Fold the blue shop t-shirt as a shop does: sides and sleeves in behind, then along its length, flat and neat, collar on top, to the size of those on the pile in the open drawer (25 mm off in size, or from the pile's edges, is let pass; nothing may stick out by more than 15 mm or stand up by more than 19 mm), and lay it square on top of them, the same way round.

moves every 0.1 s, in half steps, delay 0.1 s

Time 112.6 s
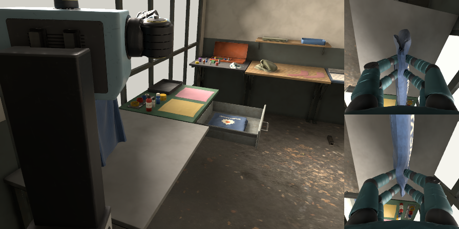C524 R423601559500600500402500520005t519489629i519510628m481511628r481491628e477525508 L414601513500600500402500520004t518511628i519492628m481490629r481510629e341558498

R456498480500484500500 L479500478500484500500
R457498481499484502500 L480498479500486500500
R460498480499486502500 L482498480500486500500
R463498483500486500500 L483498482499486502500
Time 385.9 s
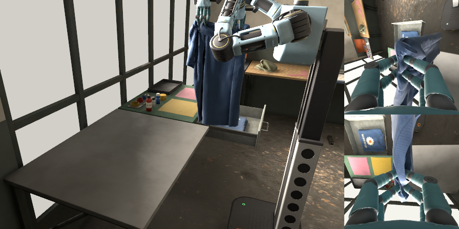C524 R536531620503600508462508408001t519488629i519506628m481510629r481493628e599492649 L579532599524577559471564429002t518509628i519491629m481490629r481507628e546546517

B533544499
B536549499
B538552499
B540554499
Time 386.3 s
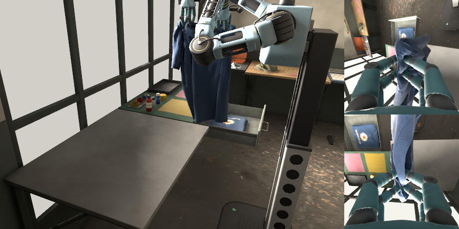C524 R514531605503600508462509408001t519488629i519506628m481510629r481493628e578492636 L557532584525576559471564429002t518509628i519491629m481490629r481507628e525546503

B541555500
B541555500
B540553500
B538550499
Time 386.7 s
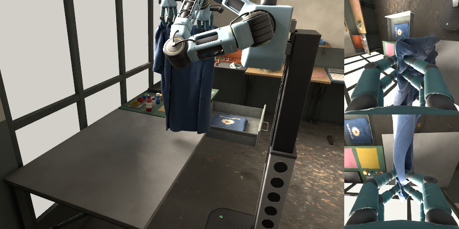C524 R489531589503600508462509408001t519488629i519506628m481510629r481493628e554492620 L533532568525576560471565429002t518509628i519491629m481490629r481507628e501546487

B534547499
B530542499
B526535500
B521528500
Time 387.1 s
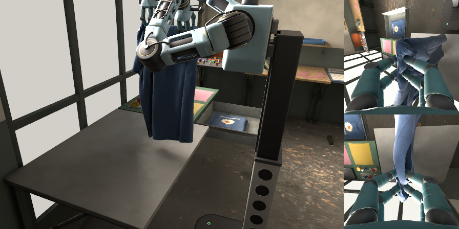C524 R470531576503600509462509408001t518488629i519506628m481510629r481493628e536492608 L514532555525576560471565429002t518509628i519491629m481490629r481507628e482546475

B515520500
B509512500
hold
B500504500
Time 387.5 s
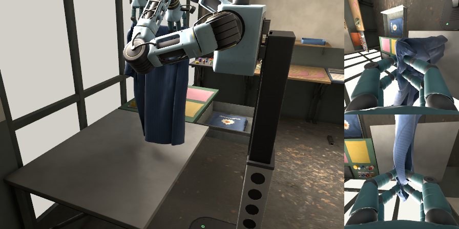C524 R464531572503600508462509408001t518488629i519506628m481510629r481493628e529492604 L507532551525576560471565429002t518509628i519491629m481490629r481507628e475546471

B500509500
B500517500
B501524500
B501530500
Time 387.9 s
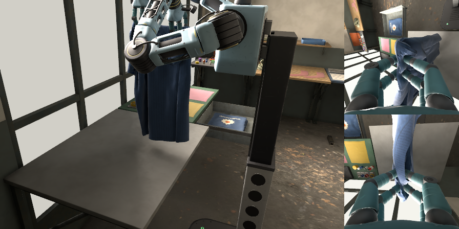C524 R463531568503600508462508408001t518488629i519506628m481510629r481493628e527492597 L507532547525577559471564429002t518509628i519491629m481490629r481507628e473546464

B502535500
B502540500
B502545499
B502550499
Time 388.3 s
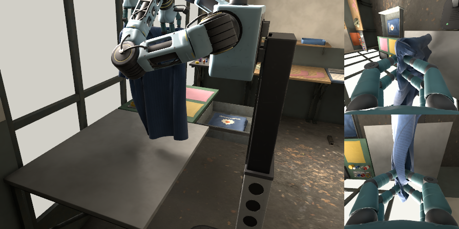C524 R456531551503600508462509408001t518488629i519506628m481510629r481493628e521492582 L499532530525577559471564429002t518509628i519491629m481490629r481507628e467546449

B502554500
B502558500
B503561500
B503563500
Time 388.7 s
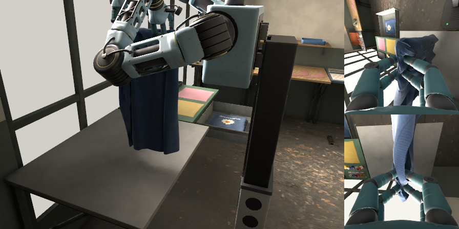C524 R447531528503600508462509408001t518488629i519506628m481510629r481493628e511492559 L490532507525576559471564429002t518509628i519491629m481490629r481507628e457546426

B503565500
B503566500
B503566499
B503566499
